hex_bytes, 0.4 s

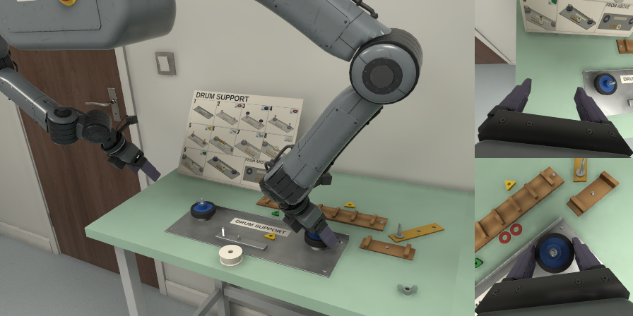R 157 578 855, 47 84 28, 51 0 -86, 70. L -306 489 1098, 38 83 41, 74 0 -68, 85. Base. Camera 608, -3 39 92, 100 8 0

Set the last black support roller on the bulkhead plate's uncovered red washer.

7F67FD80680080080018F800800800800800800186800800800
